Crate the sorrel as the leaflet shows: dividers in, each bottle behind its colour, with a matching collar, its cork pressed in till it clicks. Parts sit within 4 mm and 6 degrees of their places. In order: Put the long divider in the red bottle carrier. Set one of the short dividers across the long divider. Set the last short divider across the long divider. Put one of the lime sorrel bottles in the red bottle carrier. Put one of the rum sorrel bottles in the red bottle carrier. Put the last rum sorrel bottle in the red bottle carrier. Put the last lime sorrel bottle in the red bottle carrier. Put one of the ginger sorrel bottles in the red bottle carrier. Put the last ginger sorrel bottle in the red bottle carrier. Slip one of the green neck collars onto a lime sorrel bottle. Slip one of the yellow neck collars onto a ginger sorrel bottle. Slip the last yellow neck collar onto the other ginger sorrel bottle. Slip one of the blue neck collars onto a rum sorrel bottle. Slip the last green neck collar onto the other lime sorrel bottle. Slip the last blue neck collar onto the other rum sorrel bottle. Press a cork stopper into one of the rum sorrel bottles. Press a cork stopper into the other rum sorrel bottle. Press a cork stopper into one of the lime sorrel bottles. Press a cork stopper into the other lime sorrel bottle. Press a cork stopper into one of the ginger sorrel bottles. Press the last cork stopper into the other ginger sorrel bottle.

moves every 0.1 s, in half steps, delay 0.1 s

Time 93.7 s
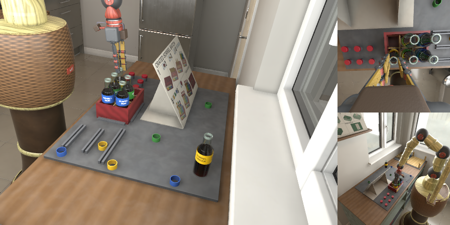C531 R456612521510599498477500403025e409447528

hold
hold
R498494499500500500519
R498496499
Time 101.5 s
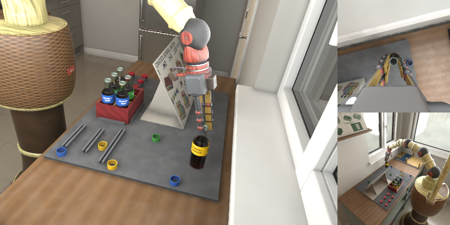C531 R535610419523597489459500409025e442490478

R422460571502496501500
R423460570501496503500
R425460571502496504500
R425460571502496504500
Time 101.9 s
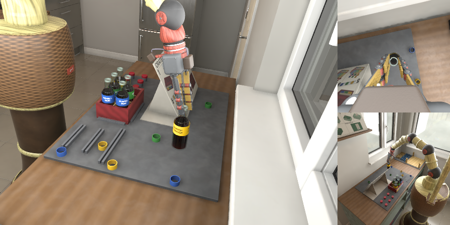C531 R519602434524597490461500408025e432470486

R425458571502494501500
R425456573
R427452574502496501500
R431450575501494503500
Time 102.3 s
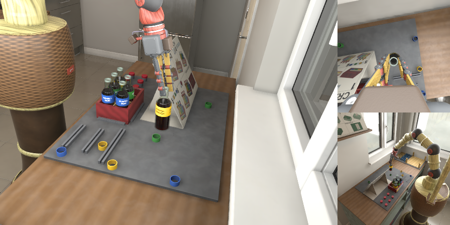C531 R503594449524597491464500407025e420455496

R437448574501494503500
R440446576
R444444578502496501500
R449442581502494501500
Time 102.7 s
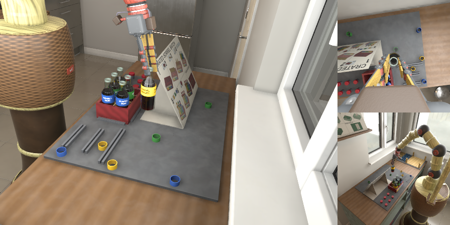C531 R489584464523597492467500406025e407443507

R453442586502494501500
R459442588502496501500
R466446592502496501500
R471452595502494501500
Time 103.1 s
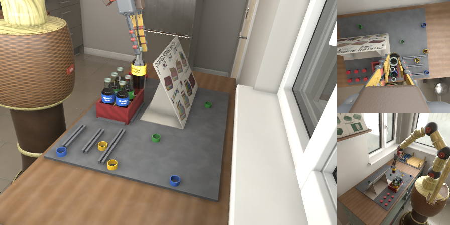C531 R478572485524597493471500404025e389432521

R475462600502494501500
R476474601502496501500
R480498596502496501500
R483524586502496501500
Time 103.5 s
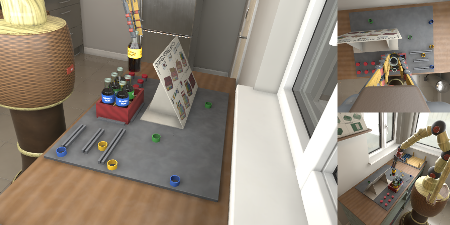C531 R473566503524597493473499404025e381429528

R490556565502496501500
R493574541
R495568518503498499500
R498544503503498499500
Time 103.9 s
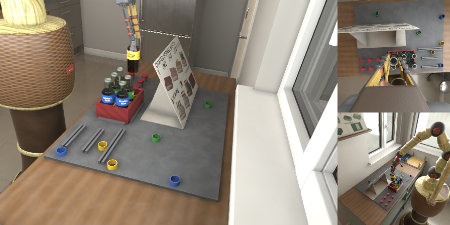C531 R471577518523597493476499403025e385432530

R497518498
R497502498
hold
hold
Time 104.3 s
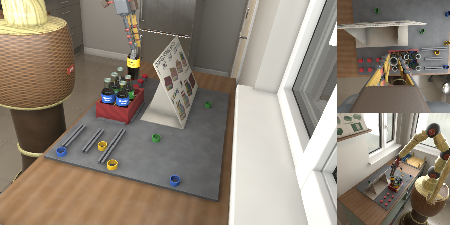C531 R471584518524597495477500403025e390434530

hold
hold
hold
R499496494
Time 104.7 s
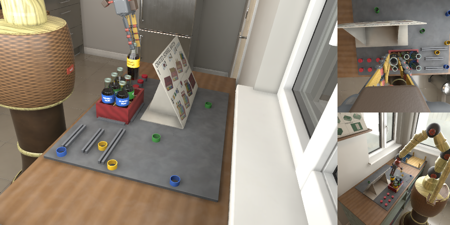C531 R471584519523597495477500403025e390434530

hold
R498496496
hold
hold
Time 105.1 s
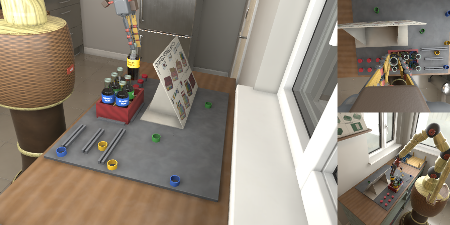C531 R471584518523597495477500403025e390434529

R497506498
R495522497499500497500
R495538497
R497546498
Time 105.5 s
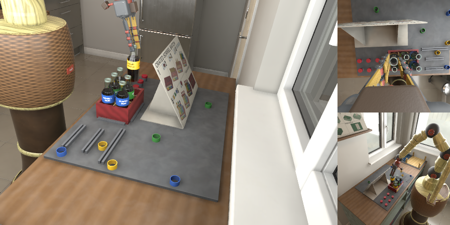C531 R471587518524597494477500403025e392435529

R498552499
R499554497
R497554498
R497552498
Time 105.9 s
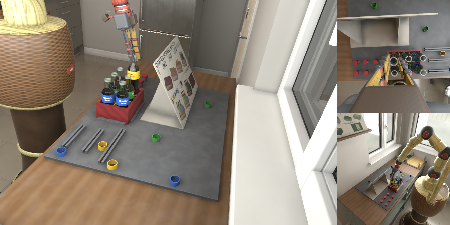C531 R471599518524597494477500403025e401441528

R496550500
R496546500
R496534500
R497518498
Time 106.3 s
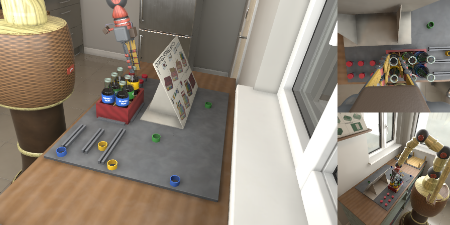C531 R471611518524597494477500403025e408450527

R498504499
hold
hold
R497500498501500498518
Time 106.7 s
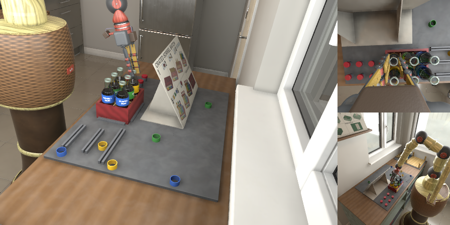C531 R471614518524597494477500403025e409452527

hold
hold
R498500499500500500500
hold
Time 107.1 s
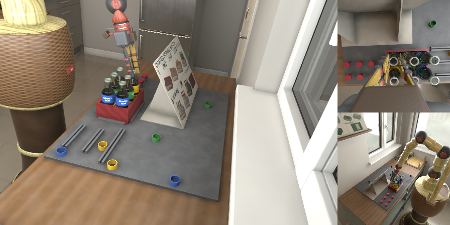C531 R471614518525597495477500403031e410452527

hold
R497492498
R497476498
R497458498500500500504
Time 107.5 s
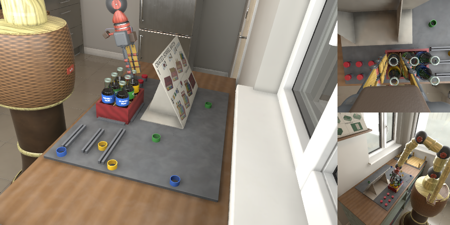C531 R471614518524597494477500403044e409452527

R497450493
R501452484501500503500
R508464458
R517476428501500506500e515494465
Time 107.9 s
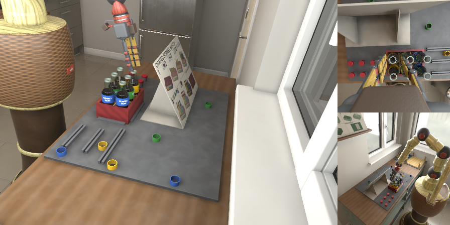C531 R471605516524597494477500403048e406444527

R519488406502500508500e517508451
R519494396502500508500e521516447
R514504395500500507500e528522444
R511514396500500507500e534528443
